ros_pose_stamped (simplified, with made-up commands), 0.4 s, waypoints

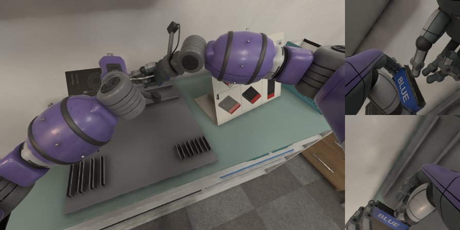R 590 -28 219, 22 96 -17, 57 -27 -77, 15, tips 15 33 124, 24 63 125, 6 64 125, -10 40 66. L 590 25 221, 61 23 -75, -78 7 -62, 81, tips 14 0 124, 23 -96 126, 6 -96 126, -10 -44 56. Base. Head -19 49. Camera 166 -25 490, 62 -21 -76, -32 -95 0
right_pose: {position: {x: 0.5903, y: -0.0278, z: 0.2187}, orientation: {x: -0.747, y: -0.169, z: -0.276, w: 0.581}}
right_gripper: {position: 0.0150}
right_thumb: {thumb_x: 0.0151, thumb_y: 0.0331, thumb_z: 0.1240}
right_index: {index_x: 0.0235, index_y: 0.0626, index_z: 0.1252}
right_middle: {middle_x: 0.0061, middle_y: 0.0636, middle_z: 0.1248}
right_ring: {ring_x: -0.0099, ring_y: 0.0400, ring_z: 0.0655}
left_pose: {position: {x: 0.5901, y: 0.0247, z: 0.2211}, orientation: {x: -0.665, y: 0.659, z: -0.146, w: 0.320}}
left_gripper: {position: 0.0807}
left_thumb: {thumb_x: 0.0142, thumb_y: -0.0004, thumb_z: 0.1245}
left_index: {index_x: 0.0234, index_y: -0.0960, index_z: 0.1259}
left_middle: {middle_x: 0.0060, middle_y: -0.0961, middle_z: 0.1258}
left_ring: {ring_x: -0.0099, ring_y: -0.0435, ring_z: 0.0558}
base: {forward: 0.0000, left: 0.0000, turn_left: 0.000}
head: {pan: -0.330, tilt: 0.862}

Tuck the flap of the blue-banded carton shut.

right_pose: {position: {x: 0.5915, y: -0.0299, z: 0.2164}, orientation: {x: -0.725, y: -0.179, z: -0.270, w: 0.608}}
right_gripper: {position: 0.0154}
right_thumb: {thumb_x: 0.0151, thumb_y: 0.0313, thumb_z: 0.1242}
right_index: {index_x: 0.0235, index_y: 0.0614, index_z: 0.1256}
right_middle: {middle_x: 0.0062, middle_y: 0.0623, middle_z: 0.1254}
right_ring: {ring_x: -0.0099, ring_y: 0.0402, ring_z: 0.0664}
left_pose: {position: {x: 0.5902, y: 0.0252, z: 0.2215}, orientation: {x: -0.665, y: 0.659, z: -0.145, w: 0.320}}
left_gripper: {position: 0.0656}
left_thumb: {thumb_x: 0.0172, thumb_y: -0.0294, thumb_z: 0.1235}
left_index: {index_x: 0.0232, index_y: -0.0834, index_z: 0.1279}
left_middle: {middle_x: 0.0057, middle_y: -0.0822, middle_z: 0.1250}
left_ring: {ring_x: -0.0099, ring_y: -0.0426, ring_z: 0.0557}
base: {forward: 0.0000, left: -0.0001, turn_left: 0.000}
head: {pan: -0.330, tilt: 0.852}
